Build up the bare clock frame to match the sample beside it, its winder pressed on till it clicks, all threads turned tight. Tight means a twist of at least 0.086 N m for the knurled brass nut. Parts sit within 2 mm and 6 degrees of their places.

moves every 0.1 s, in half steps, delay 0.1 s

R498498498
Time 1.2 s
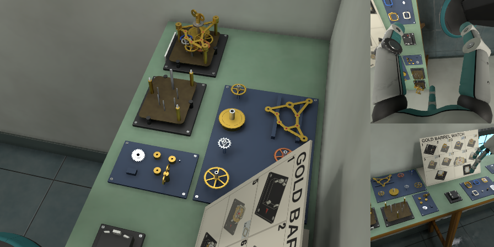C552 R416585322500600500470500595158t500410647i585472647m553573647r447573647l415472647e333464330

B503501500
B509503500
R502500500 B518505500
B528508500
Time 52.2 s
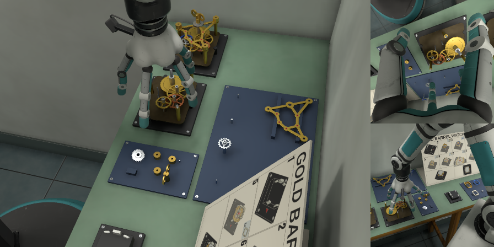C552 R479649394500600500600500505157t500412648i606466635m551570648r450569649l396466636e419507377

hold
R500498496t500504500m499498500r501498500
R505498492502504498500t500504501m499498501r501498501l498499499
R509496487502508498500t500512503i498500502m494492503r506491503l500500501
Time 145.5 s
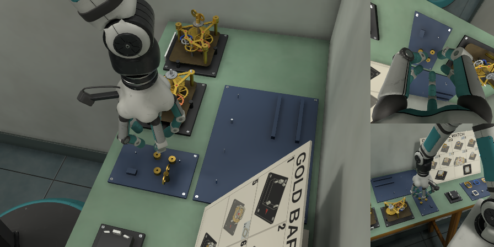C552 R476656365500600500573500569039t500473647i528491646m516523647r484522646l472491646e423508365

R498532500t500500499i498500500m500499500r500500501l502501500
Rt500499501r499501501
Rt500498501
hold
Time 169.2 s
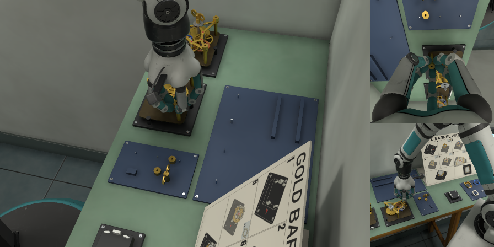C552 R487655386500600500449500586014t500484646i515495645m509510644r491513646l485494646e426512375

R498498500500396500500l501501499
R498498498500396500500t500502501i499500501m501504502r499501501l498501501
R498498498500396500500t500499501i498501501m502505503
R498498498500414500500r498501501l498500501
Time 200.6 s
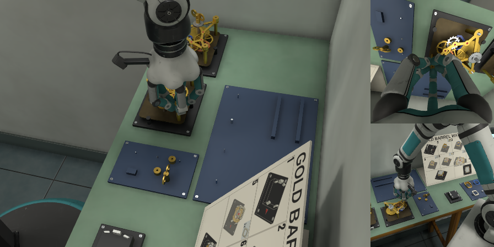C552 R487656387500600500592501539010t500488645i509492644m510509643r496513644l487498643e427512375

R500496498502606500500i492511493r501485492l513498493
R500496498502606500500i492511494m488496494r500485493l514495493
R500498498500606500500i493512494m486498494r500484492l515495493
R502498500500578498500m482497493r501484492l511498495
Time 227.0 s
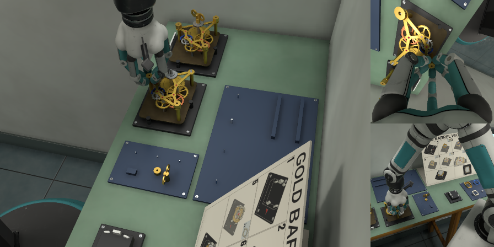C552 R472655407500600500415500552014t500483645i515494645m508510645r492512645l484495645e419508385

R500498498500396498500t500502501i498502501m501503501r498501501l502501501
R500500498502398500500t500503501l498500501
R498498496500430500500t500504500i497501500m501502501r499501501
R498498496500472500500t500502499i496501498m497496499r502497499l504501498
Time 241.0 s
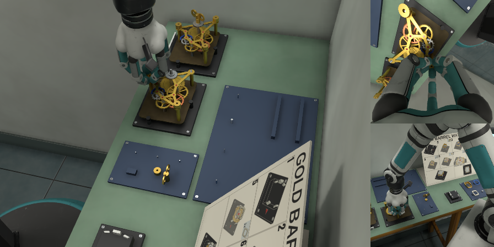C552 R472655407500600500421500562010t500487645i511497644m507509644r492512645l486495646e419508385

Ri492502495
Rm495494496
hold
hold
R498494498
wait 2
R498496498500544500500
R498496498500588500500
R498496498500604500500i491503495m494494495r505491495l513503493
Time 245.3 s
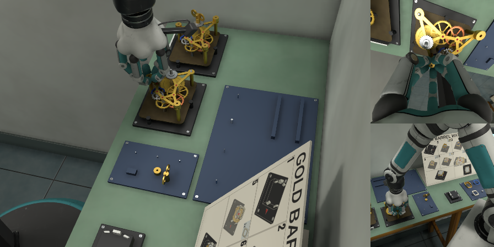C552 R472655407500600500419500441013t500484645i512492645m509509644r493513644l485495645e419508385

R498498498t500497500i503500500m502504500r498503500l496499500
Rt500497500i503500500r499502500l497499500
Rt500499500m501502500
R500498498500496500500t500499501i503500501m501503501r498501501l498499501
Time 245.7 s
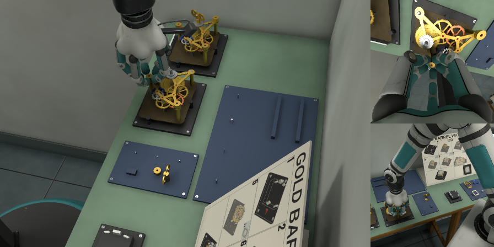C552 R472655407500600500419500441019t500481645i515492645m511513644r492515644l482495645e419508385

R500496498500464500500t500498501i504501501m501503502r497502502l498499501
R498496498500424500500i504501501m502504502r496502502l498499501
R498496498500402500500t500498501
R498498498500396500500i502500501m501502501
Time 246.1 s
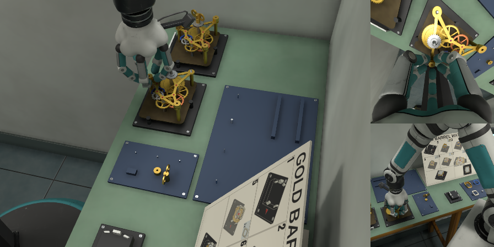C552 R472655407500600500456500410025t500479646i519493646m513516646r488517646l480494646e419508385

R500498498500396500500t500501500i500501500m499500500r500499500l501500500
R498500498500396500500t500505497i494502497m496495497r504495497l506502497
R498500498502418500500t500503500i498501500m499499500r501498500l502501500
R498500496502460500500t500503501i498501501m498498501r502498501l503501501
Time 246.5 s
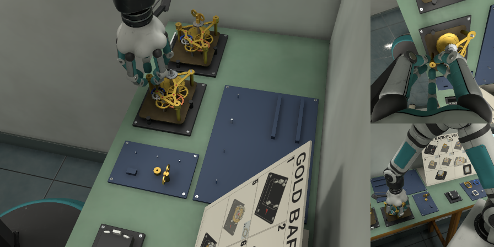C552 R472655407500600500526500404019t500482645i517494645m511514645r490514645l483495645e419508385

Ri499500502r501499502
Rt500504501i497501501m498498501r502497501l503501501
Rt500505500i496502500m497496500r503496500l505501500
Rt500501499i498501499m499499499r501498499l502500499
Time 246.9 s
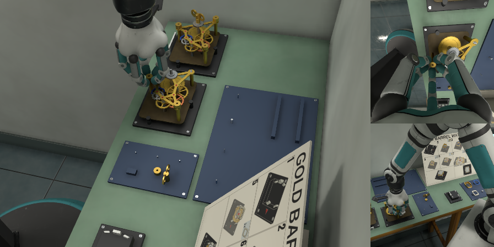C552 R472655407500600500530500405015t500485647i516495647m509513647r491512647l485495647e419508384

Rt500504497i493502496m496495496r504495496l506502496
Rt500507495i489503493m494492494r506492494l509503494
Rt500509495i488504493m494491494r507491493l510504494
hold
Rr506492494
Ri488503493l509503495
hold
R498496498500524500500
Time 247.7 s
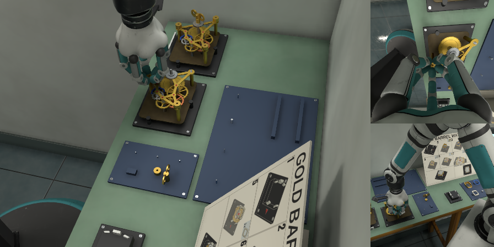C552 R472655407500600500530500405010t500486646i514496646m508511645r493509645l489496645e419508385

R498498498500566500500
R498498498500594500500
R500498498500602500500t500509495i487505492m492491494r506491494l511502494
R500498496500604500500m492492494r504490494l511499494
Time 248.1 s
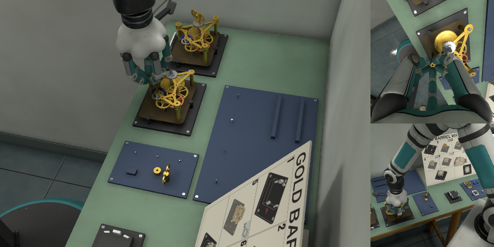C552 R472655407500600500479500402010t500486646i513493645m509510645r495510645l489499644e419508385

R498498496500606500500t500508496i491508494m492495495r502490495l510496495
R498498496500592500500t500510495i490511493m491494494r502488494l513495493
R498498496500552500500t500511494i488512492m489492493r503486493l515495492
Rt500509495i492510494m491496495r501488494l513496493
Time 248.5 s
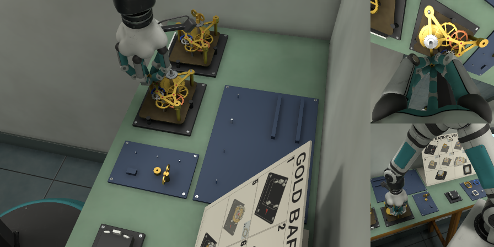C552 R472655407500600500421500438009t500486646i512494645m509508644r496511645l487498645e419508385

Rr500487494l515497493
Rt500511494i490510493m490495495r501485493l517497491
R498498498500502500500t500507496i492506495m495495496r502491495l511499494
Rt500502499i498501499m500498499r503500499l502500499
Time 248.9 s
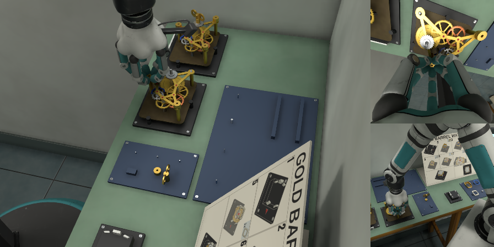C552 R472655407500600500420500440009t500486646i512494645m506510644r492509645l488497645e419508385

Rt500499500i500500499m502499500r502502500l499500500
Ri500501500r502502500l499500500
Rt500499500i501501500m501500500r501502500l499499500
Rm501501500r500502500l499499500
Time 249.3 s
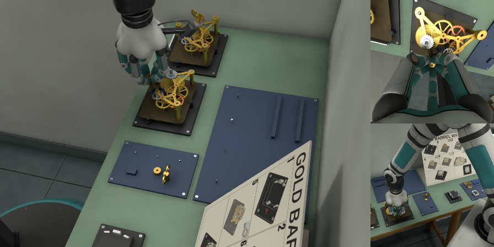C552 R472655407500600500419500441013t500484647i514493646m509510645r494512646l486497646e419508385

Rt500496499i503500499m503503499r498503499l496498499
Rt500496499i504499499
Rl497499500
Rt500498500i502500501m501502501r497503501l498499501
Rt500499501i502501502m501503502r496502502l498499502
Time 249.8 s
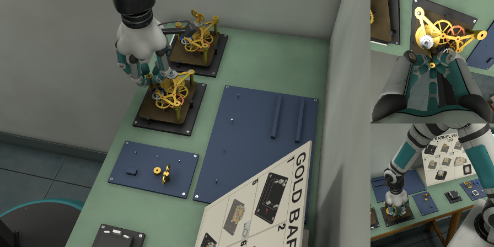C552 R472655407500600500419500441020t500480646i517492645m511513644r492515645l482496645e419508385

Ri502501501m501503502r496502502l498498501
hold
hold
hold
hold
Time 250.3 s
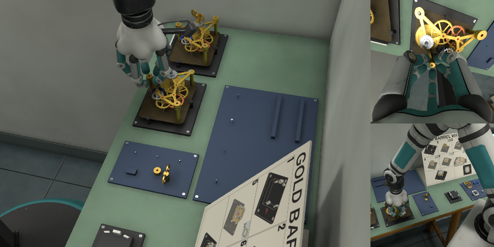C552 R472655407500600500419500441025t500479647i519493646m512516646r488517647l480494646e419508385

hold
R500500496m500501501
hold
Ri501500501m500501500
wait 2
R498494498i502500501
R498488498i503500501
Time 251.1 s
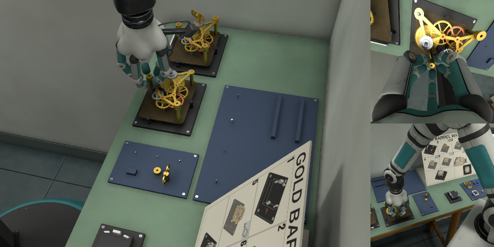C552 R472655407500600500419500441026t500479647i519493646m512517646r488517647l480494646e419508384

R498476496500496500500i501500500
R499464492500492500500t500499500i501500500m501501500r499501500l499500500
R500464478500474500500
R501476458500450500500
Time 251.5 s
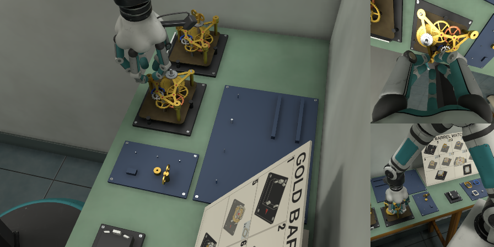C552 R472649405500600500425500433027t500478647i521493647m513518646r488517647l480494646e415505382

R504488442500432500500t500499500i501499500r499501500l499499500
R502498434500422500500
R502504434500416500500t500498500i502499500m501501500r499502500l498499500
R502506434500416500500
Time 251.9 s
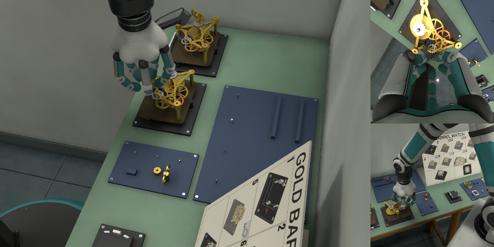C552 R473648392500600500473500404029t500477647i522493647m513518646r487518647l479493646e414504376

R503508432500416500500m501501500r499501500
R503512432500414500500t500499500i501500500m501502500r499501500l498500500
R503516432498414500500i501500500
R503518432498416498500t500498500i502500500m501502500r499501500
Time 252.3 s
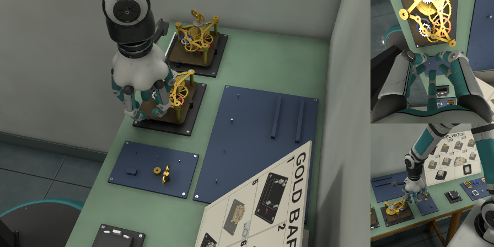C552 R474651378500600500536500407033t500476647i523492647m514520646r486520647l477493646e417504370

R503522432500416498500r499501500
R500526434500416500500t500498500i502499500m501501500r499502500l498499500
R502530434498416500500
R502530438498422500500r499501500
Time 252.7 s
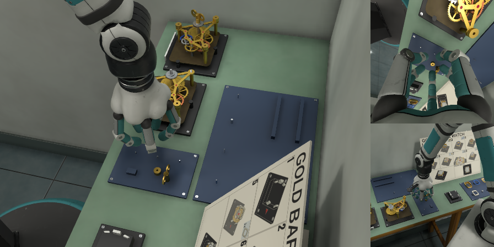C552 R474657363500600500584500446037t500473647i525492647m515521646r485521647l475492646e422507364

R501530456500444500500
R498526474500468500500
R499518488498486500500
R498510498
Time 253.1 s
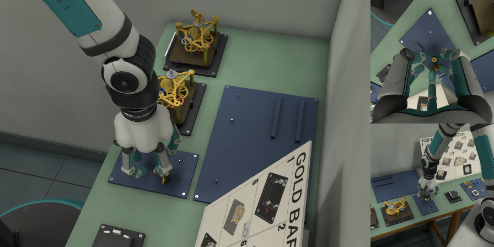C552 R475663356500600500596500472037t500473647i525492647m515521646r484522647l474492646e426511360

hold
hold
hold
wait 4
R498488500
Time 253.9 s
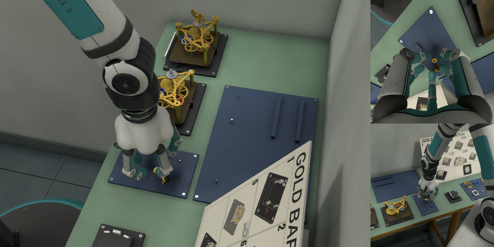C552 R475663357500600500596500472037t500473647i525492647m515521646r484522647l474492646e427511360

R498476500
R498458500
R498446500
R498452500
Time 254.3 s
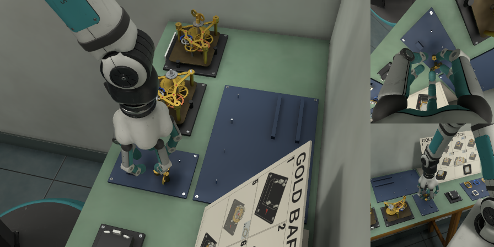C552 R475657357500600500596500472037t500473647i525492647m515521646r484522647l474492646e420507361

R500468500
R500484498
hold
hold
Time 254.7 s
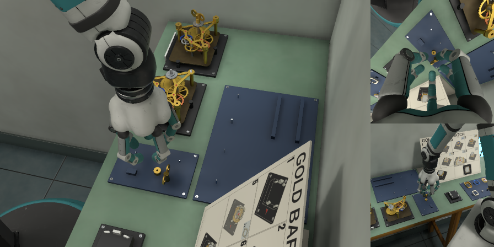C552 R475651357500600500596500472037t500473647i525491647m515521646r484522647l474492646e417505361

hold
Rt500497501i505499502m502503501r498503501l496499502
Rt500482505i520494505m511515505r489515505l477493506
Rt500460505i558481500m523532505r477532505l452484504
Rt500448500i575475485m529540501r471540501l433478491
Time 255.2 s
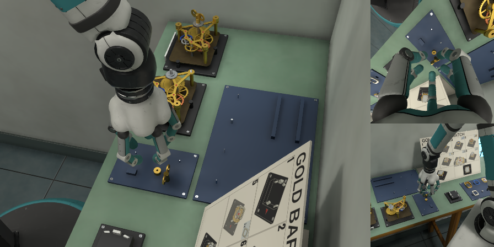C552 R475651357500600500596500472060t500462650i538488651m522530650r478530650l461488651e417505361

Rt500457495i562480478m527536495r473537495l444481483
Ri534489481m517523494l465489484
Rt500490497i514496489l484495490
Ri506498495l488496490
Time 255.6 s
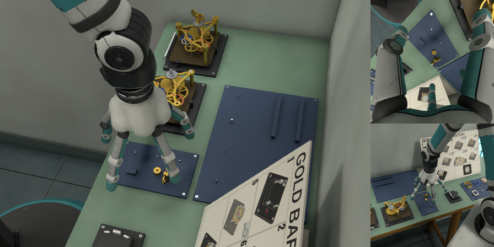C552 R475651357500600500596500472158t500412647i609465633m551570647r448571648l397466637e417505361

Rl494498495
R498498500500498498500t500505500m498497500r502497500l494498494
R498498500500494498500t500505501m498497501r502497501
R498500500500490500500t500513504i496501503m493491504r507491504l498500498
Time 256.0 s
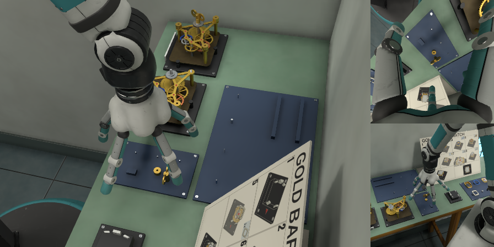C552 R475651357500600500596499473158t500413647i613463629m551570647r448571647l391464633e417504361

R500500498500484500500t500501499i501500500m499499499r501499499l496499496
R500500498500480500500t500500498m499499498r501499498
R498500498500478500500t500498498m500501498
R498500498500476500500t500502499m498498499r501498499
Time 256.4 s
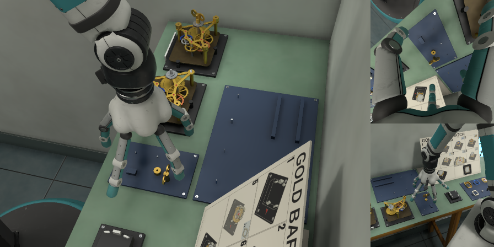C552 R475652357500600500599500485150t500417647i612464629m548567647r451567647l391465633e418505361

R498500498500476500500t500504500m497496500r503496500
R498500500500478500500t500504500m497496500r503496500
R500500500500478500500t500504500m497496500r503496500
R500500498500478500500t500506500m497496500r503496500
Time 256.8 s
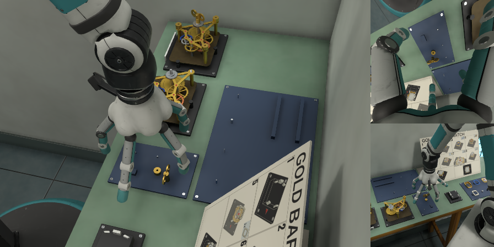C552 R475652357500600500600500503141t500421647i613464629m545563647r454563647l391465633e418505361

R498500498500478500500t500508500m497496500r503496500
R498500498500476500500t500508500m497496500r503496500
R498500498500476500500t500506500m497496500r503496500
R498500498500478500500t500506500m497496500r503496500
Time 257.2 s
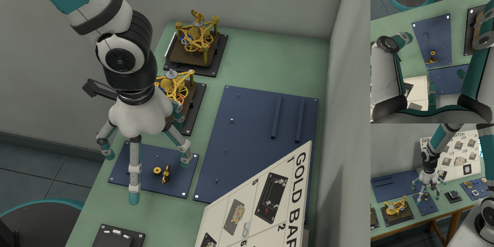C552 R475652357500600500598500521126t500430647i613464629m542558646r458559647l391465633e418505361

R498500500500478500500t500502500m497496500r503496500
R500500500500478500500t500501500m497496500r503496500
R500500498500478500500m497496500r503496500
R498500498502476500500t500504500m497496500r503496500
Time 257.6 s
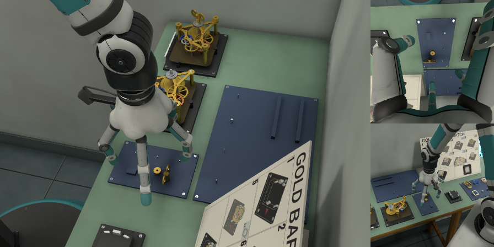C552 R476653357500600500593500537116t500434647i613464629m538553646r461554647l391465633e419506361

R498500498502476500500t500503500m497496500r503496500
R498500500500478500500t500505500m497496500r503496500
R500500500500478500500t500507500m497496500r503496500
R498500498500478500500t500509500m497496500r503496500
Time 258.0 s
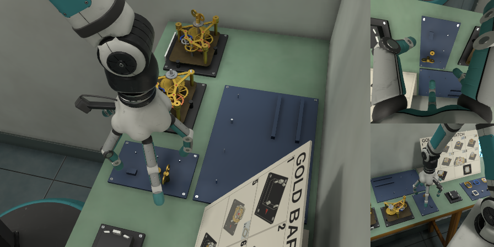C552 R476653357500600500585500553106t500438647i613464629m535549646r464549646l391465633e419506361

R498500498500478500500t500507500m497496500r503496500
R498500498500476498500m497496500r503496500
R500500500500476498500t500505500m497496500r503496500
R500500500500478500500t500505500m497496500r503496500
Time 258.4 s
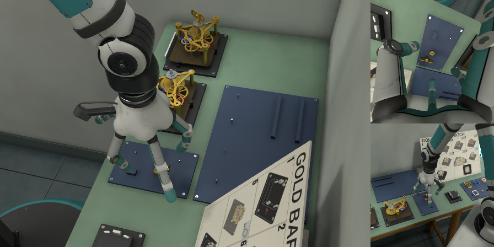C552 R476653356500600500574500567093t500446647i613464629m532544646r468545646l391465633e419506360

R500500498500478500500t500505500m497496500r503496500
R498500498500478500500t500505500m497496500r503496500
R498500498500478500500t500505500m497496500r503496500
R498500500500476500500t500506500m497496500r503496500
